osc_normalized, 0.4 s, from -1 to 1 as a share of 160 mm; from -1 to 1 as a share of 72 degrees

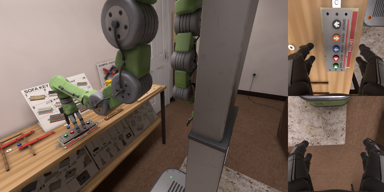R 66 -422 610, 0 0 -100, 100 -1 0, 126, tips 18 -74 147, 18 74 147, -18 74 147, -18 -74 147. L 552 271 890, 0 0 -100, -100 1 0, 111, tips 19 64 149, 18 -62 149, -18 -64 149, -18 63 149. Base. Camera -181 475 1330, 60 -68 -43, -78 -62 -9

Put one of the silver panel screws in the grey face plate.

[0.000, 0.000, 0.000, 0.000, 0.000, 0.000, -1.00, 0.000, 0.000, 0.000, 0.000, 0.000, 0.000, 0.000, 0.000, 0.000, 0.000, 0.000, 0.000, 0.000, 0.000, 0.000, 0.000, 0.000, 0.000, -1.00, 0.000, 0.037, -0.013, 0.000, -0.017, -0.006, 0.000, -0.007, -0.003, 0.000, 0.014, -0.003, 0.000, 0.000, 0.000]
